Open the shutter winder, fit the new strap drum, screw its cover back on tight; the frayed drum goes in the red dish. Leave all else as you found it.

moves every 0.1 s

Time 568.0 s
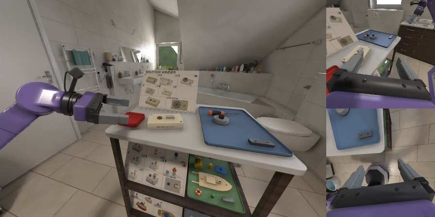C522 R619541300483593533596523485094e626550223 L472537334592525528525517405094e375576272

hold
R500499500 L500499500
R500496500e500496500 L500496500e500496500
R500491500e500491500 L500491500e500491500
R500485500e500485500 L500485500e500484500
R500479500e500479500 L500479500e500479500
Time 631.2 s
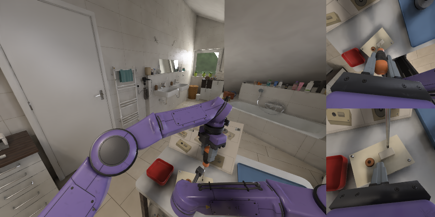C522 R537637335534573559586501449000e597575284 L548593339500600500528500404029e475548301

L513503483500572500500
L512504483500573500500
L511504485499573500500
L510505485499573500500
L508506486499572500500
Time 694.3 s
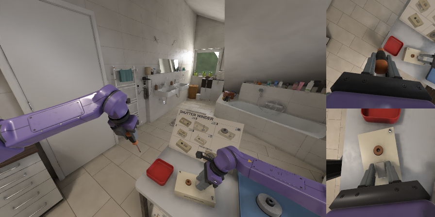C522 R543637339459591512528500596033e618579267 L466577351508592538598500479029e394550286

hold
hold
R500500500500500500494
hold
hold
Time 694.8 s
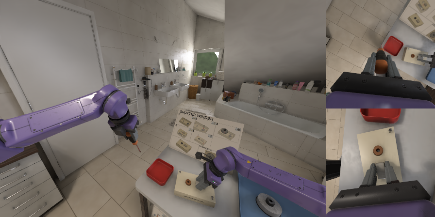C522 R543638339459591512528500596027e617579267 L466577351508592538598500479029e394550286

hold
R500500499500500500496
hold
R500500500500500500490
R500500500500500500490
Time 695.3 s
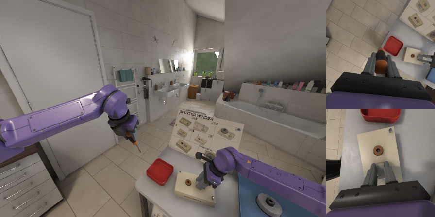C522 R543638339459591512528500596023e617579267 L466577351508592538598500479029e394550286

R500499500500500500490
R500495500
R500490500
R500485500
R500483500
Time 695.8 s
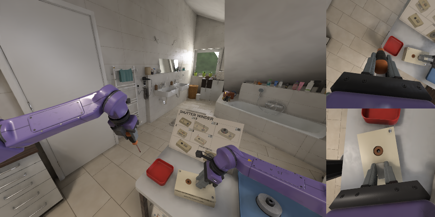C522 R543635339459591512528500596023e617578267 L466577351508592538598500479029e394550286

R500483500
R500485500
R500490500
R500494500
R500498499
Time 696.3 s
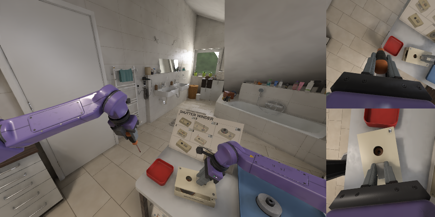C522 R543630340459591512528500596023e617576267 L466577351508592538598500479029e394550286

hold
hold
hold
R499500509500502500500
R497499520500504500500
R494499537500507500500
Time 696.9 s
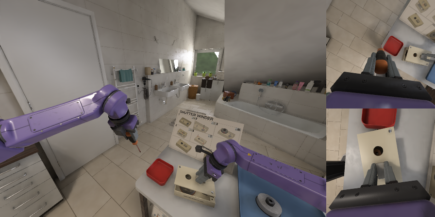C522 R543630343460591513530500595023e616576268 L466577351508592538598500479029e394550286

R491499550500510500500
R490499560500513500500
R489499565501514500500
R490502565501514500500
R491508560501513500500
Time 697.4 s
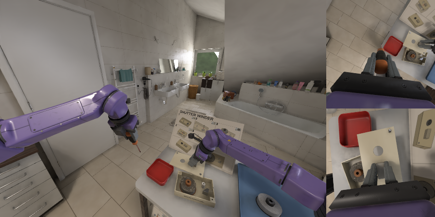C522 R538630367462591518546501589023e601577281 L466577351508592538598500479029e394550286

R493518547501511499500
R495527532
R498532517502504499500
R500532508 L501499499
R501528502
